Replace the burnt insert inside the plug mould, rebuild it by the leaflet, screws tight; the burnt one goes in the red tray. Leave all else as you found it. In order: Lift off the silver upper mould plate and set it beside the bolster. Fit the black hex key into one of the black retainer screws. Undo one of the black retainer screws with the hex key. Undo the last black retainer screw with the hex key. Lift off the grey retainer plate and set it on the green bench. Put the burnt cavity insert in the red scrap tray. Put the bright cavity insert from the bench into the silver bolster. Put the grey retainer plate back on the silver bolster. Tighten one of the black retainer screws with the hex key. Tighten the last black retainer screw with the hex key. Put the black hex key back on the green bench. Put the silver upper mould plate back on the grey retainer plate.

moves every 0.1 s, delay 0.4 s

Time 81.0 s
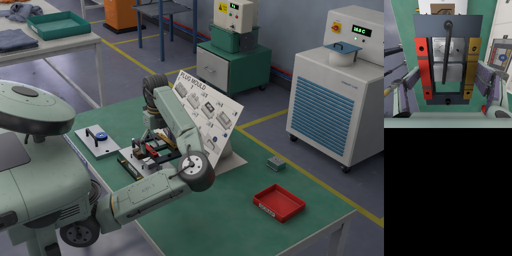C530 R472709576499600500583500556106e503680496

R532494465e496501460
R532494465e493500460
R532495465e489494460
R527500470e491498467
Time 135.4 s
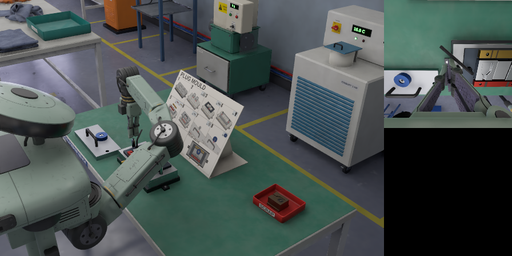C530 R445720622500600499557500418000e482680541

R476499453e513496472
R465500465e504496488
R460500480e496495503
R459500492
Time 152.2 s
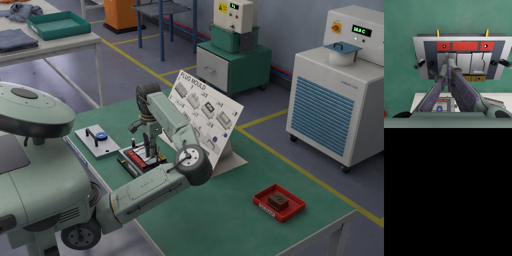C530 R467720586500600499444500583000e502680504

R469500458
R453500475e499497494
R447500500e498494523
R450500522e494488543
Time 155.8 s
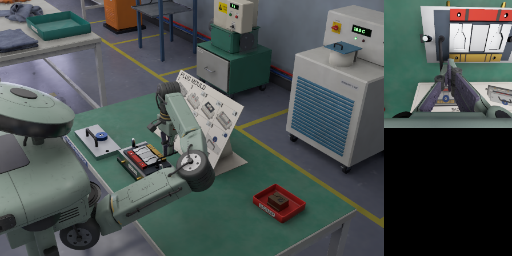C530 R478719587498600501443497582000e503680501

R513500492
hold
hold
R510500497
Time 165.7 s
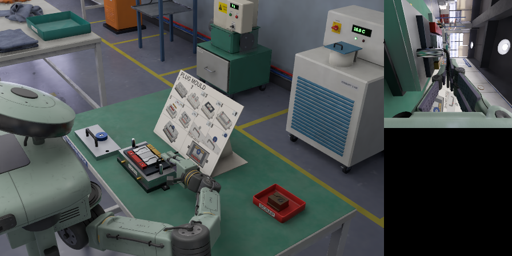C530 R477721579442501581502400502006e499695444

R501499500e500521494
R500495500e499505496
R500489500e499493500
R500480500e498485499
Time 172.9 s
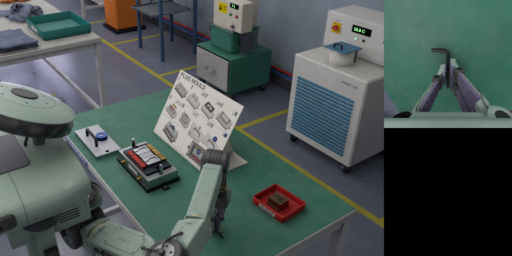C530 R517740510500600500588500547006e487693426

hold
R500501500500500500511
hold
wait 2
R500497500
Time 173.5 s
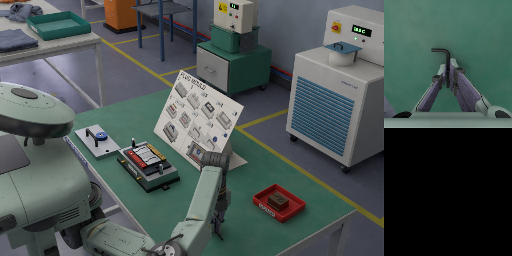C530 R517741510500600500588500548007e487694426

R500486500
R500474500
R500464500
R497464504500500500540
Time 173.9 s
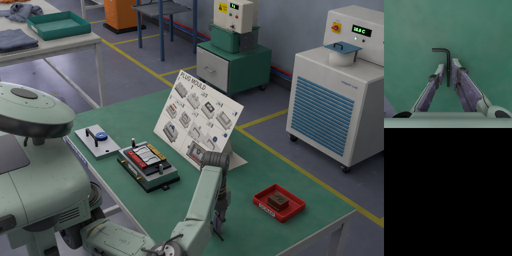C530 R517740510500600500588500548017e487693426

R490469514500499500540
R482479526500499500540
R475490537500499500540
R470497543500499500540
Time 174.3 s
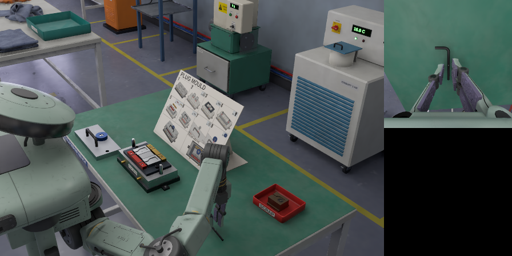C530 R517729510500600500588500548017e486687428

R468500546500499501540
R468500546500499501540
R468501546500500500540
R468501546500500500540e518496544
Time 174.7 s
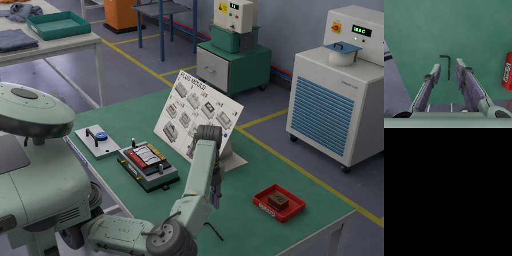C530 R509722521501600500587499549041e490681437

R468500546501499500540e519501547
R468500546501499501539e515499548
R468500545501499500500e513502551
R467500546e511505554
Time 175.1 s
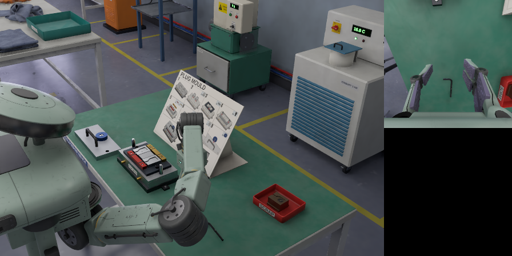C530 R495722540501600499587500549077e497676454

R467500546501499500500
R466500545
R465500543501499500500e499503554
R464500542e498508555
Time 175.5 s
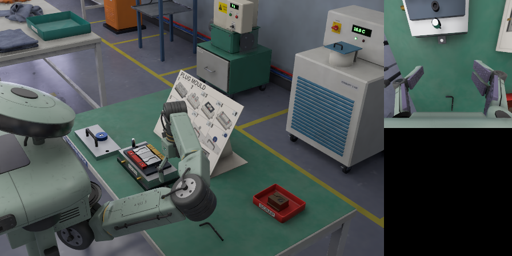C530 R482722559500600499586500550112e503677475

R462500542501498501500
R462500541
R460500540
R461500539500499500500
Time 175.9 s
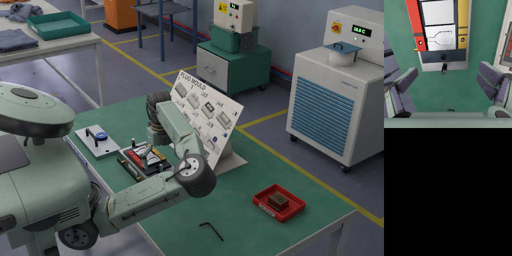C530 R468722577500600500586500551120e502677498

R460500537e480508550
R458500537501499500500e478513551
R457501537e474509547
R459500536501499500500
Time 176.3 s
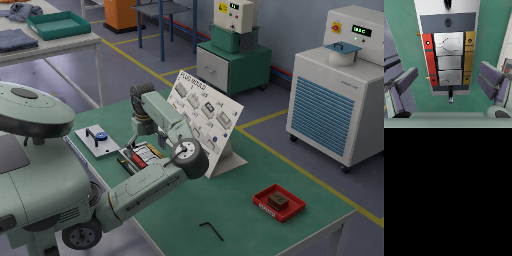C530 R452722593500600500585501553120e495675518

R458499536
R459500536501499500500
R457499537
R458500537501499500500
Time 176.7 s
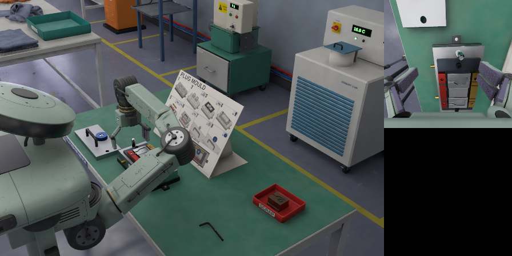C530 R434722609500600499584501554120e483678538

R458500537
R460501536501499500500
R462503533502499500500
R468508528
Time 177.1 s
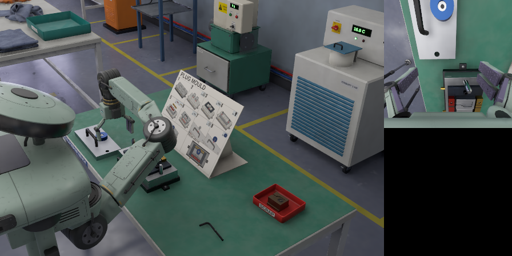C530 R417722623500600499584501555120e466679554

R481516518501499500500
R494518508
R500513503
R501506501
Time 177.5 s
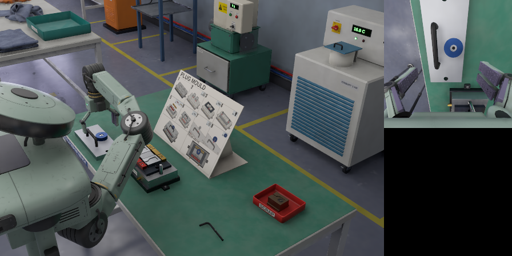C530 R400723637500600499583501556120e447682564

R501502501501500500500
R501500500
hold
hold
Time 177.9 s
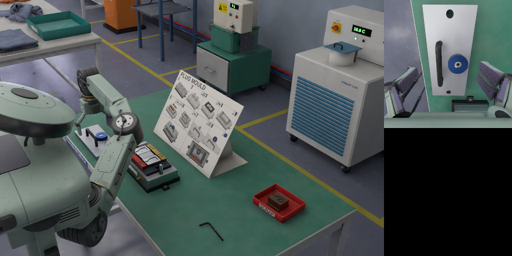C530 R397729640500600499583501556120e445684566

hold
R500509500
R501518500
R501524500
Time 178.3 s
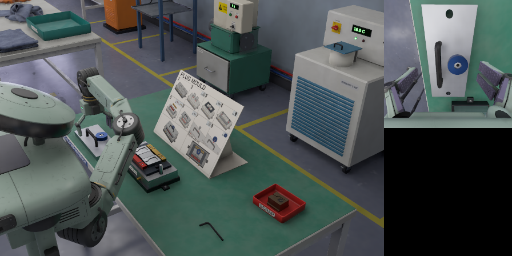C530 R397729640500600500583500556120e445684566

R501524500500501500500
R500524500
R501521501
R501513500
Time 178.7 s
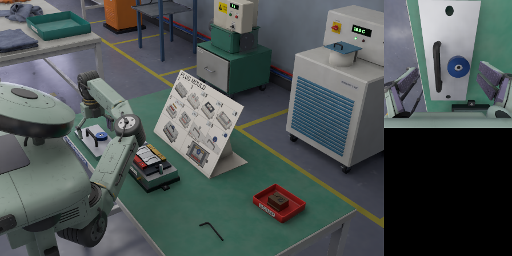C530 R397735640500600500583500556120e447687566

hold
hold
R500499500500500500475
hold
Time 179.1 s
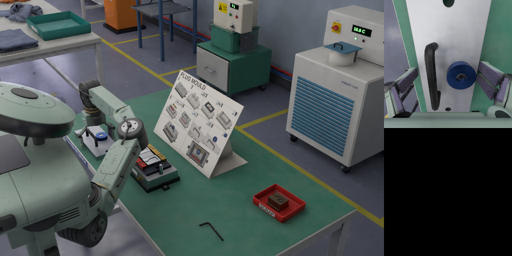C530 R397743640500600500583500556120e449690567

hold
hold
hold
hold
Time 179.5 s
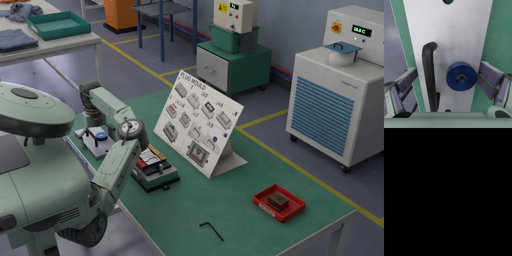C530 R398743640500600500583500556116e449690566

hold
hold
R500489500
R500476500
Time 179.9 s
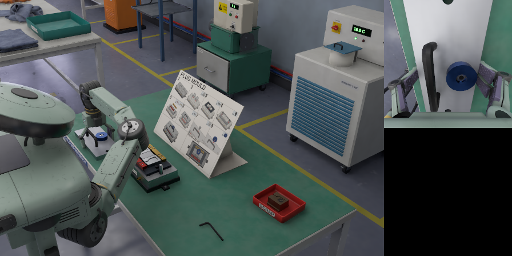C530 R398743640500600500583500556110e449690566

R499462500
R499455499
R499452499
R502455499
R509460492
R519471483
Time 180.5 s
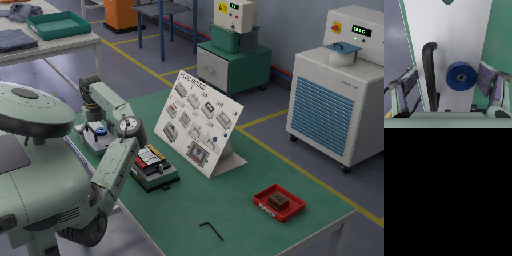C530 R398733640500600499583500556110e446686566

R532480473
R541486466
R545489461500500500500
R544490462
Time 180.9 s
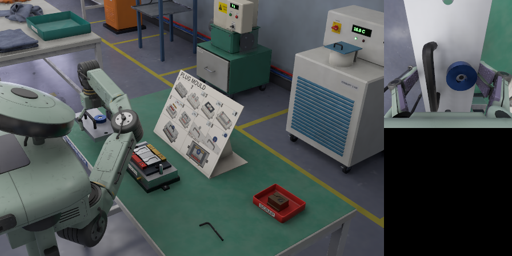C530 R401719637500600500583500556110e448679563

R544490461
R545490462
R544490462
R544490462
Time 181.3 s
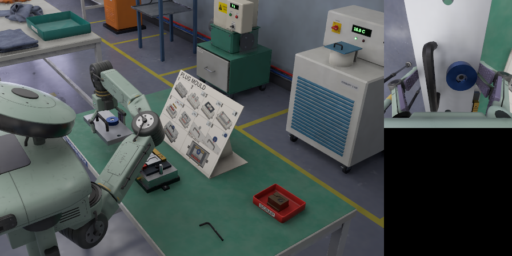C530 R418716623500600501583500556110e468676550

R543490462
R544490462
R538492467
R533496472
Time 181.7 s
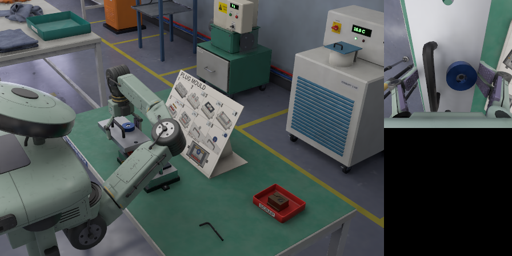C530 R436714608500600501583500556110e484674534

R521503481
R511508491
R503507497500499500500
R501501499
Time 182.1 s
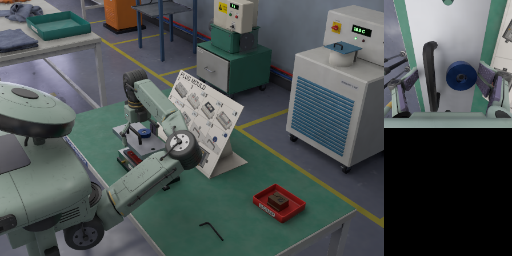C530 R452713595500600500583500556110e495675518

R500497499
hold
hold
hold
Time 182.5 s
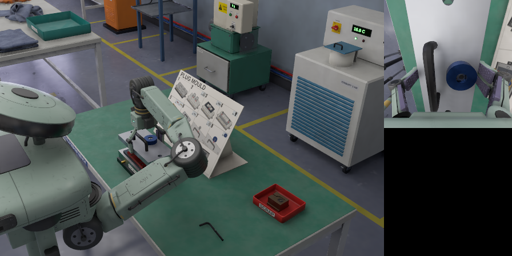C530 R455718592500600500582500557110e497678515

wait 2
R500498498502500501500
R500501497503500501500
R501503497503500501500
R500503498
R500504500
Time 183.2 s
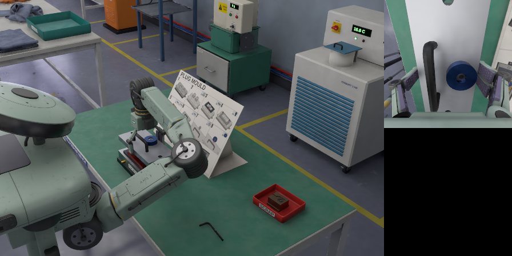C530 R455718592500600500583500556110e498678514

R499503500
R500502499
R499500499
hold
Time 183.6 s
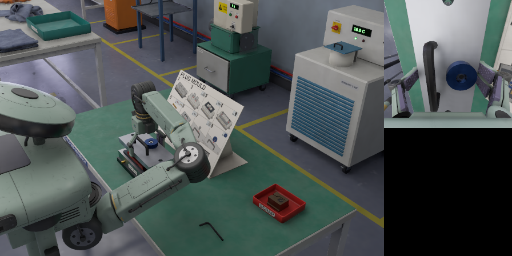C530 R456722592498600503583499556110e500681512

hold
R500500500500500500510
hold
hold
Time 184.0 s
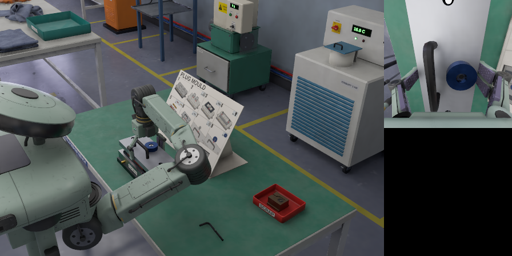C530 R456724592498600503583500556110e500682512

hold
R500499499
R500490499
R500479500
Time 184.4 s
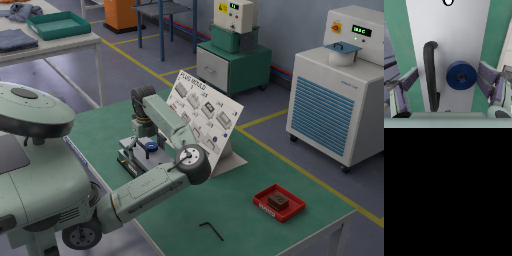C530 R456724592498600503583499556119e500682512

R500470500
R500466500
R499463499
R499463497
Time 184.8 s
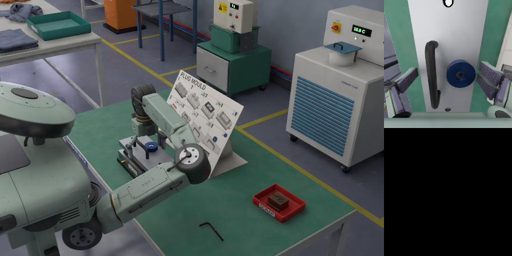C530 R456720592498600503583499556120e499680512

R498462494
R497463491
R496466490
R497473491
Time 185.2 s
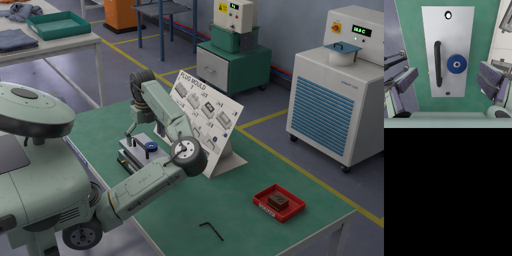C530 R455706591498600503583500556120e496673513

R499485494
hold
R500500500
hold
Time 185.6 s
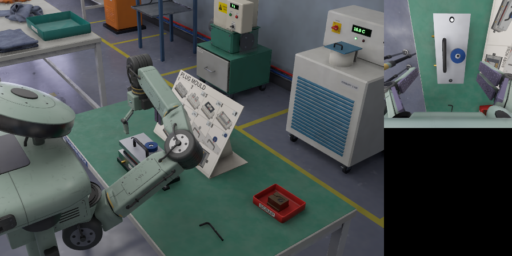C530 R454692587498600504583499556120e493667511

hold
hold
hold
hold
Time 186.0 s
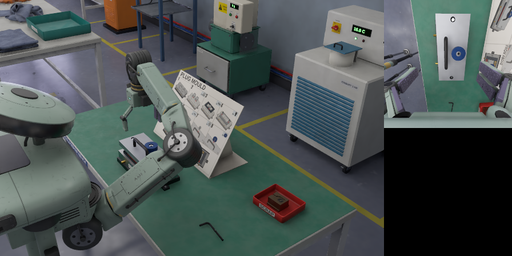C530 R454691587498600503583499556120e493666511

hold
hold
hold
hold
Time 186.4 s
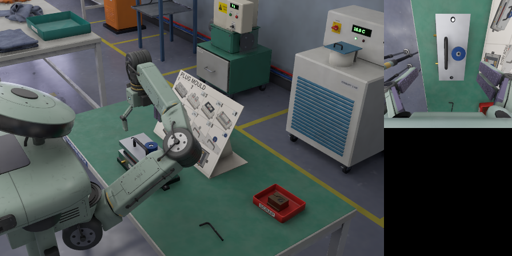C530 R454691587498600503583499556120e493666511

hold
hold
hold
hold
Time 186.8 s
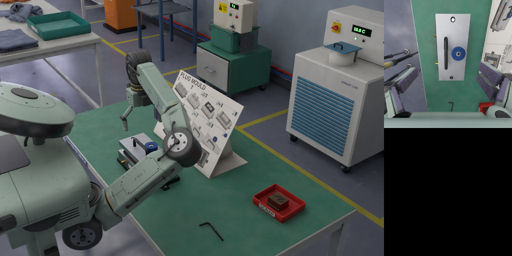C530 R454691587498600503583499556120e493666511

done
